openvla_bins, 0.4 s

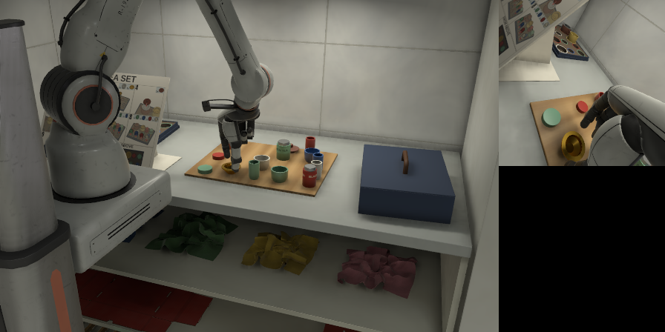R -52 -21 1373, 0 90 43, -29 -41 86, 43, tips 22 22 177, 21 111 178, 9 62 105, -14 57 94, -30 56 84. Base. Camera 580, 0 -92 -40

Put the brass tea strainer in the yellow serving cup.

128 140 133 128 128 128 81 128 128 128 128 128 128 128 128 128 128 128 128 128 128 128 128 128 128
